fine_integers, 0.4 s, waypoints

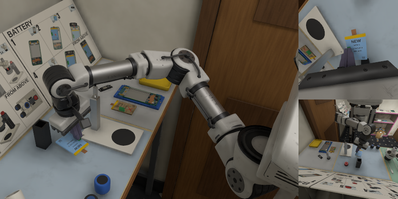R 733 88 936, -1 -21 -98, 6 98 -21, 0. Base. Camera 281 561 1577, 34 -72 -61, -86 -50 10
73306,8833,93570,-994,-31145,3323,0,0,0,0

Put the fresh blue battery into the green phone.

72368,8121,104937,-7929,-29664,3144,0,1,-3,-1
